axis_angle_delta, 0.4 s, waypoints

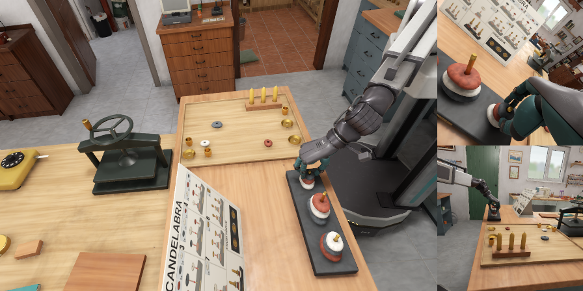R 473 507 885, 0 0 -100, 98 19 0, 29, tips 15 24 122, 24 68 123, 6 67 123, -8 29 65, -17 31 57. Base. Camera 633 1006 1532, 17 -67 -72, -98 -15 -9

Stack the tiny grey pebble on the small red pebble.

position: 0.6 -1.0 4.0; gripper: 3.7; thumb: 0.0 -0.5 0.0; index: 0.0 0.6 0.0; middle: 0.0 0.5 0.0; ring: 0.0 0.0 0.1; little: 0.0 0.0 0.1
base: 0.0 0.0 0.0
